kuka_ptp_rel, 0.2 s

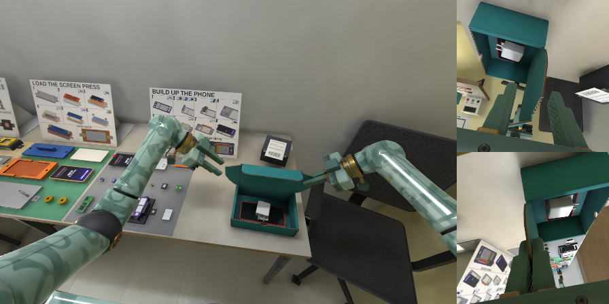R joints 44 40 -42 75 123 -90 -49, 504 -205 145, 1 71 -71, -100 1 0, 3. L joints 36 14 -17 85 104 -115 -25, 499 93 180, 0 -72 -70, 100 0 0, 37. Torso joints 411. Base. Camera 123 11 649, 69 9 -72, 13 -99 0

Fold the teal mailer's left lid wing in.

R: GRIP(5.1)
L: PTP_REL {A1 -0.88, A2 -3.61, A3 -0.07, A4 -2.36, A5 -5.36, A6 1.99, A7 -2.86}
L: GRIP(35.8)
